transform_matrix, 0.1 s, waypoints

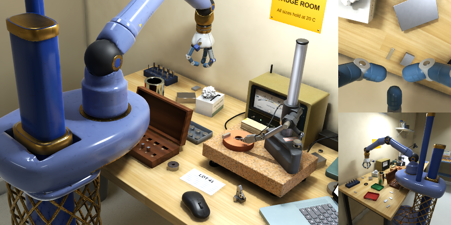R 652 116 143, 4 2 -100, 7 100 2, 22, tips 0 -19 133, 16 9 132, -16 9 133. Base. Camera -778 -1067 942, 63 60 -48, 70 -71 3
matrix: -0.996 0.074 0.044 0.652 0.075 0.997 0.020 0.116 -0.042 0.023 -0.999 0.143; gripper: 0.022; thumb: 0.000 -0.019 0.133; index: 0.016 0.009 0.132; middle: -0.016 0.009 0.133
base: 0.000 0.000 0.000

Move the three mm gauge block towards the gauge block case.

matrix: -0.982 0.066 0.175 0.677 0.082 0.993 0.087 0.121 -0.168 0.100 -0.981 0.109; index: 0.015 0.009 0.132
base: -0.001 0.000 0.000
